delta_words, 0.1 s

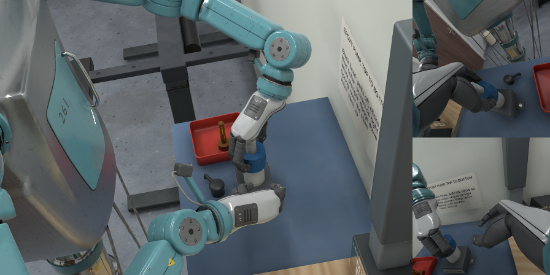R -3 783 616, 12 57 81, 99 0 -15, 16, tips 16 25 125, 15 68 125, 6 44 74. L -18 830 740, -1 100 0, 68 1 73, 43, tips 23 -18 124, 20 -77 125, 3 -76 125. Camera 955, -9 72 69, 99 13 0

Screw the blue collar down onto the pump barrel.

R right 0t500500500i500500500m500500500 L left 1 up 1 away 1 cw 1 open 1t500501500i500499500m500499500
